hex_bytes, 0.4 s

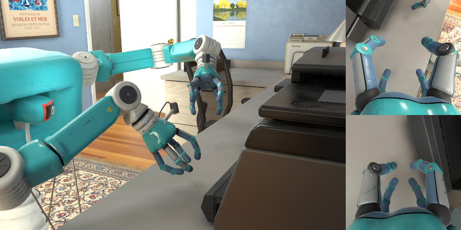R 28 327 774, 67 74 1, 2 -1 -100, 37, tips 0 -25 123, 26 0 123, 0 25 123, -25 0 123. L 92 244 1008, -8 72 -69, -76 -49 -43, 89, tips 0 52 123, 52 0 123, 0 -51 123, -51 0 123. Camera 393, -1 26 97, 100 2 0

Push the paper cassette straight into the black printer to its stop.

78A6E85BB8008008006B08007348018CC8008028008D17FF73180080180080080080080080049A800800800800800800800800800800800800
